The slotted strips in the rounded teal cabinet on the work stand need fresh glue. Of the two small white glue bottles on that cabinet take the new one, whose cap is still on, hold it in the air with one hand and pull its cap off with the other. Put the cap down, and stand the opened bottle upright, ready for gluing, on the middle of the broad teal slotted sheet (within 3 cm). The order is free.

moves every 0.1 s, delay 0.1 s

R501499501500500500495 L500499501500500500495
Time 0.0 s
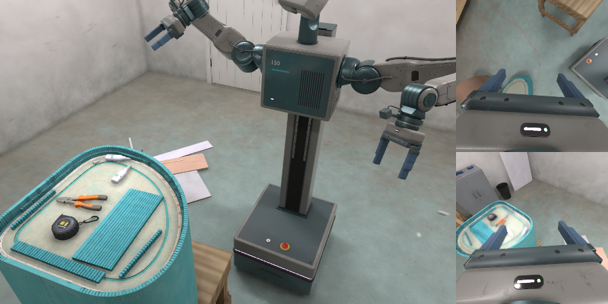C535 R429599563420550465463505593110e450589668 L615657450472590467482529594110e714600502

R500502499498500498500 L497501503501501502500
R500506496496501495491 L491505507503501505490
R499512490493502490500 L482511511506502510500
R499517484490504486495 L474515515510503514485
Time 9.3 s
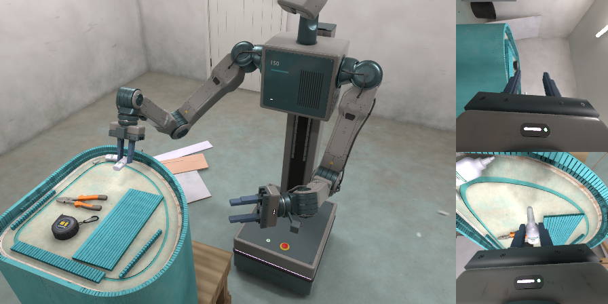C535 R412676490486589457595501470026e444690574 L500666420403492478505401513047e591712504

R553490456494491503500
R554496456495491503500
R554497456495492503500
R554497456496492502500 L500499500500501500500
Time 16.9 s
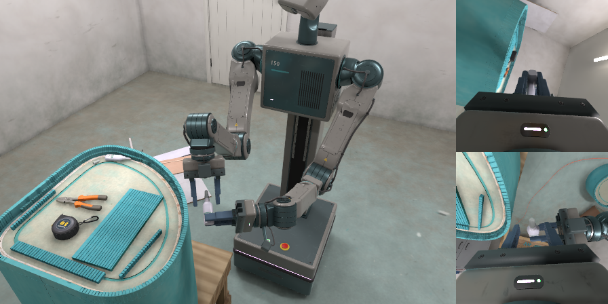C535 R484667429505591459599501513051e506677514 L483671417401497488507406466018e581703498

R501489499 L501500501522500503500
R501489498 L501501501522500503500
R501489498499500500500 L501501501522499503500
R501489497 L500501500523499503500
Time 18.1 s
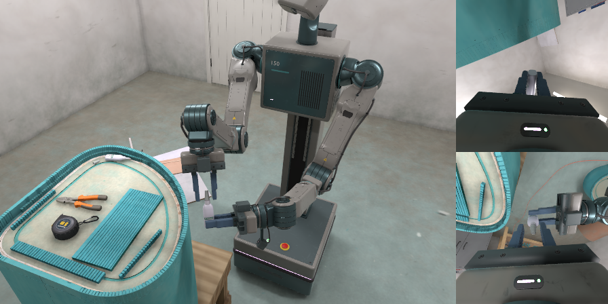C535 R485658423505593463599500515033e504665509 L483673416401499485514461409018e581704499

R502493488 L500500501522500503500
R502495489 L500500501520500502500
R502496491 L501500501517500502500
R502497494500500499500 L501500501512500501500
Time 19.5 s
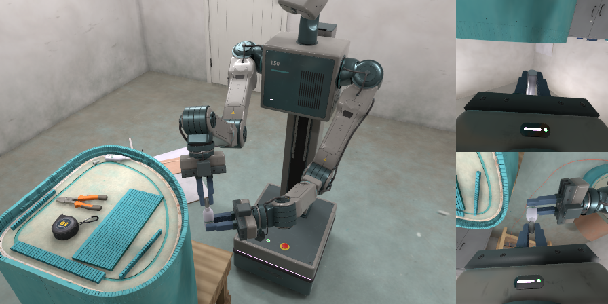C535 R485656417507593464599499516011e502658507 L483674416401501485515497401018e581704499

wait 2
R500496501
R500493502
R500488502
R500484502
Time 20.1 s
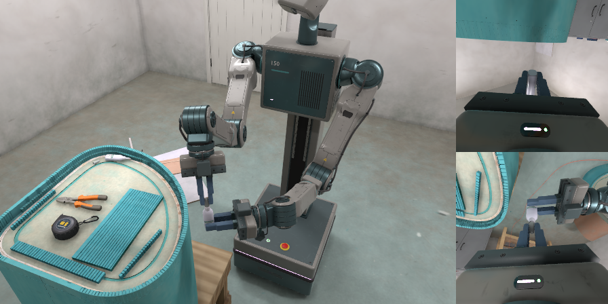C535 R485655417507593464599499516010e502658507 L483673416401501485515497401018e580704499

R501479502
R501477502
R501482502
R500490501
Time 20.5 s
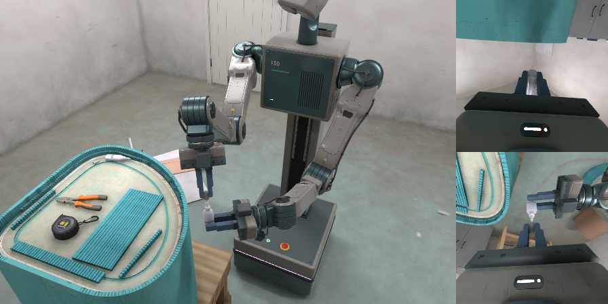C535 R485649417506593464599499515010e502654506 L483674416401501485515497401018e581704499

R500496501
hold
L500498501
hold
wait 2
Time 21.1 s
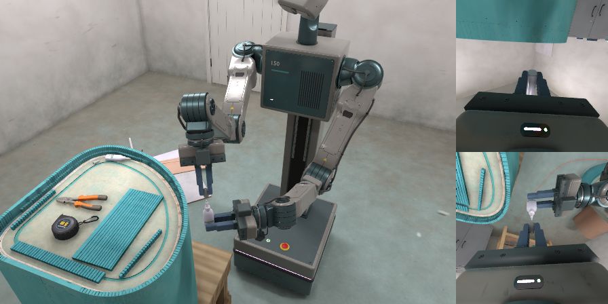C535 R485647417506593464599499515010e501652505 L483674416401501485515497401018e581704499

R501499502
hold
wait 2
R493505505499501501500
R483512509498503501500
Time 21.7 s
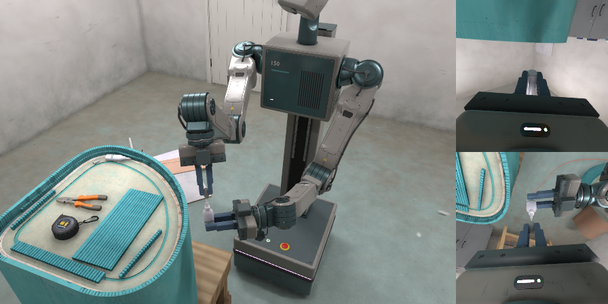C535 R485647417506593464599499515010e501652505 L483674416401501485515497401018e581704499

R470522516498507501500
R459529521499509500500
R453534524501511500500
R451536525502511500500
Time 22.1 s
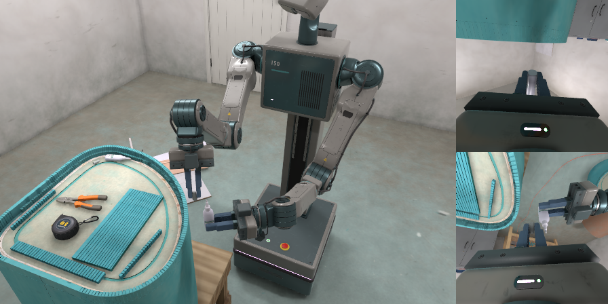C535 R475655422503592462600500508010e498660508 L483674416401501485515497401018e581704499

R452536525503511500500
R453536525503511500500
R452536525502511500500
R453536524501511500500
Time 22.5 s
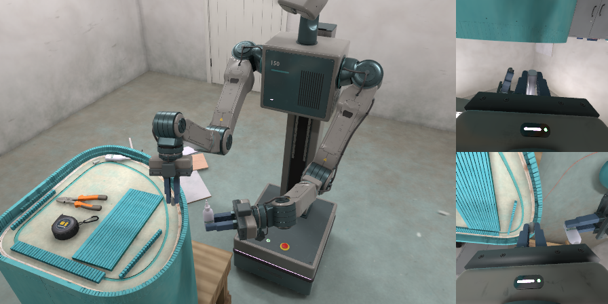C535 R459668431498594465600500495010e489670515 L483674416401501485515497401018e581704499

R459538522501510500500
R467539518501509501500
R479539512501507501500
R489536507
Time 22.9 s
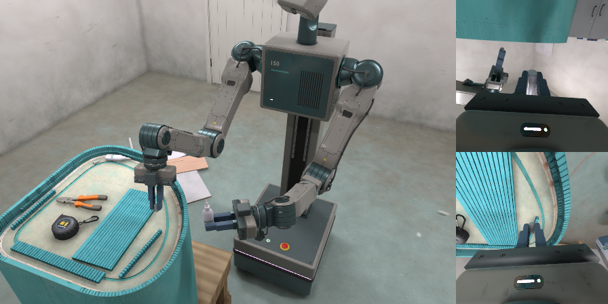C535 R445682438494594466599500483010e482679523 L483674416401501485515497401018e581704499

R496531503
R499524501
R501517501
R501510501499500500514
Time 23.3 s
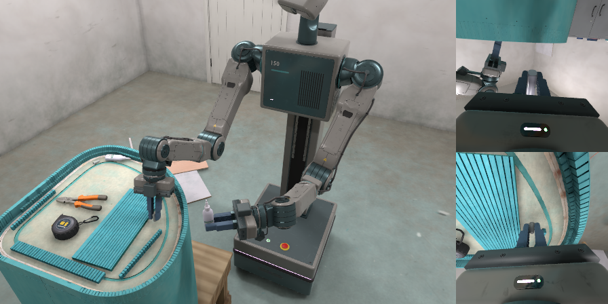C535 R443692439493594467598500481010e482685527 L483674416401501485515497401018e581704499

R501505501
hold
hold
hold
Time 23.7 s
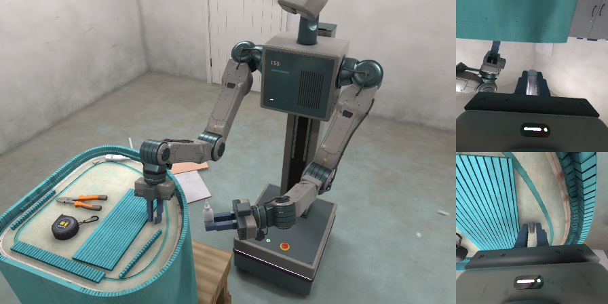C535 R443695439493594466598500481024e482686528 L483674416401501485515497401018e581704499

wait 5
R501498500
hold
hold
hold
R501493501
R501487501500500500529
R501474501
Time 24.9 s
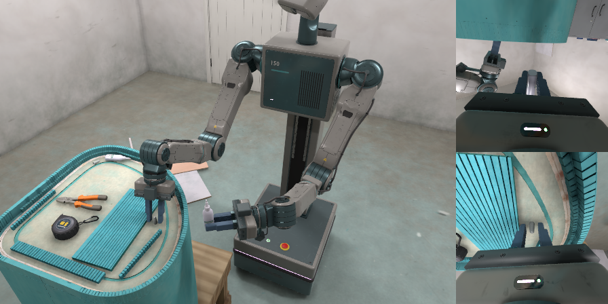C535 R443694438493594466598500481024e482686528 L483674416401501485515497401018e581704499

R503463500500498500500
R512453498499495500500
R523449496498492500500
R538453492497490501500
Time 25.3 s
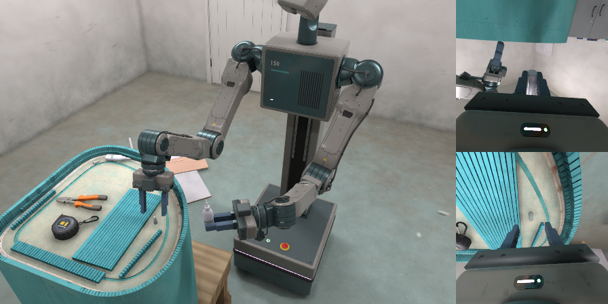C535 R444684438494594466598500483053e481681525 L483674416401501485515497401018e581704499

R548460489495490502500
R556468487494490502500
R559472487494490502500
R560475487494489501500
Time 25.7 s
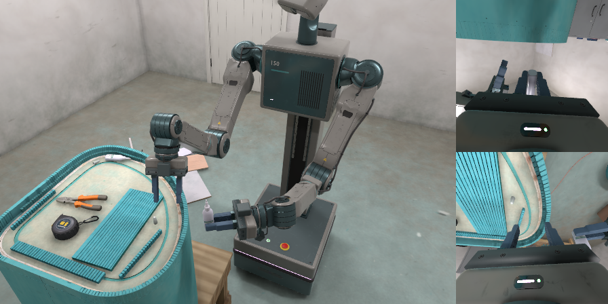C535 R458670434497592460600501494053e489677519 L483674416401501485515497401018e581704499

R559478485495489501500
R554486480498490500500
R545494475501492500500
R531505471504495499500
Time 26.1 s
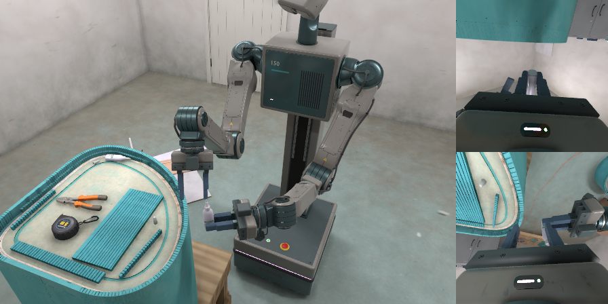C535 R478663429501589455600503507053e502675514 L483674416401501485515497401018e581704499

R518511471505497499500
R508512476506498498500
R503508484506499498500
R501504492 L500498502
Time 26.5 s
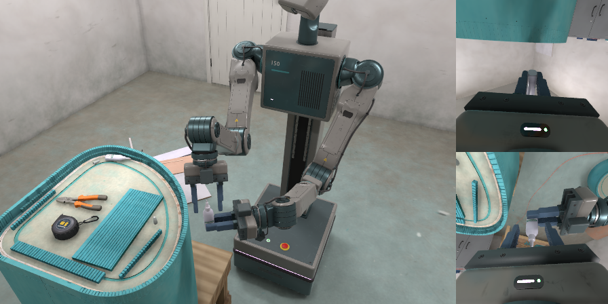C535 R486666419504592461599501512053e506668510 L483674416401501485515497401018e581704499

hold
hold
hold
hold
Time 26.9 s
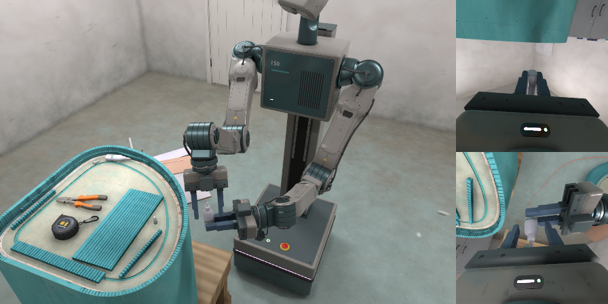C535 R486667416505593464599499512053e505665509 L483674416401501485515497401018e580704499

hold
hold
R499499502
hold
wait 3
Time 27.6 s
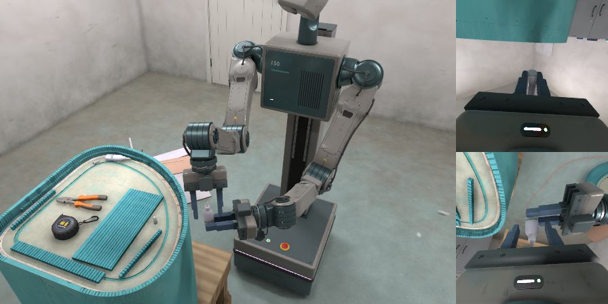C535 R486667416505593464599499512053e505665509 L483674416401501485515497401018e580704499

R500499501500500500460
R500499501500500500460
R500498501500500500460
R501498501500500500460
R501498502500500500471
hold
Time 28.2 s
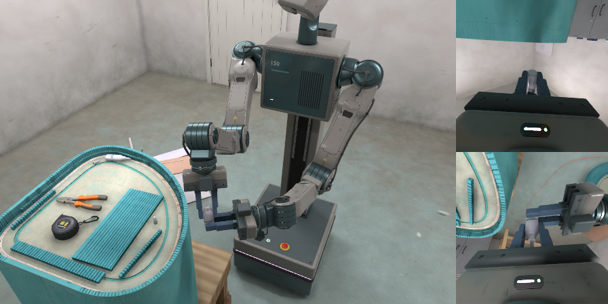C535 R486667416505593464599499512027e505665509 L483674416401501485515497401018e580704499

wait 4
L500499501500500500528
hold
hold
hold
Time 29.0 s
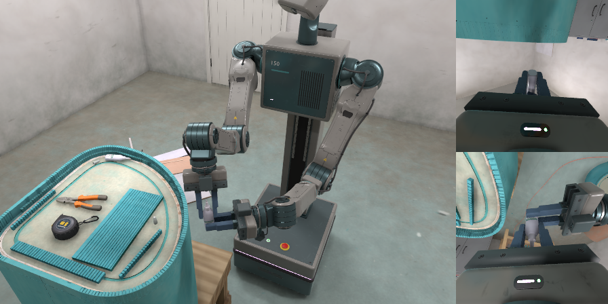C535 R486667416505593464599499512027e505665509 L483674416401501485515497401028e580704499

R500498501
L501498501
R500497501 L505498502
R500495501 L511498503
R497489502 L521498505
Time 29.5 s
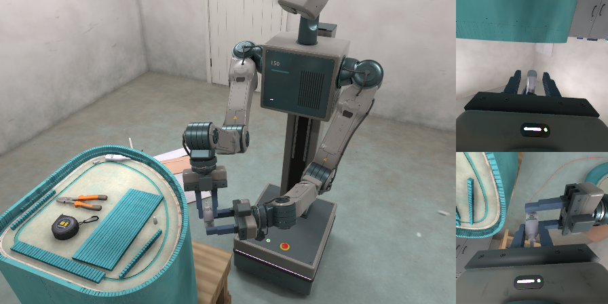C535 R486667416505593464599499512027e505665509 L483674416401501485515497401046e581704499

R492481504 L532498506
R480484507500502501500 L540499507
R466496510500505501500 L543498508
R452509514500507500500 L539499508
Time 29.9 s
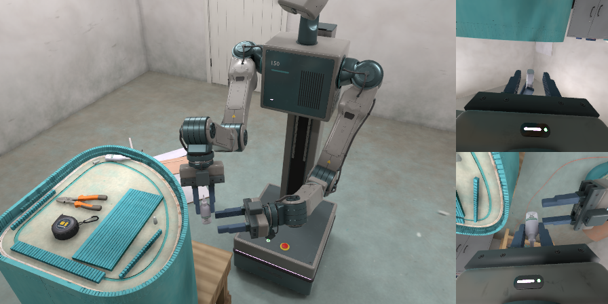C535 R483663417505593464599499512027e503663508 L493674418401501485515497401046e587708500

R442517516500509500500 L531498507
R437516518500510500500 L521499505
R435513518501511500500
R434508519501511500500
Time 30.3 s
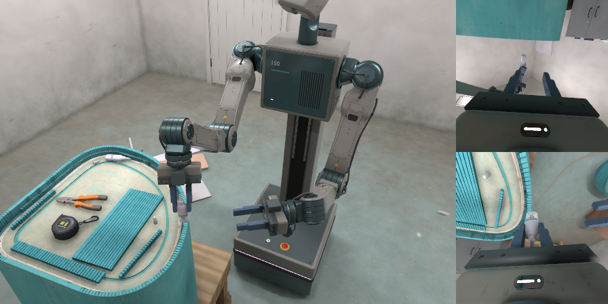C535 R465667422501593464600500502027e492666512 L504674420401501484515497401046e596712501

R433505519501511501500
R433504519500511501500
R434504519500511501500
R437506519501510500500
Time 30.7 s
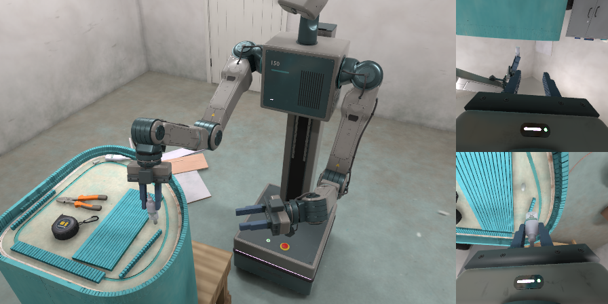C535 R443670428496594465599500489027e479665517 L505674420401501485515497401046e597713501

R442508517501509500500
R452514514500508500500
R466522510500506501500
R481527506
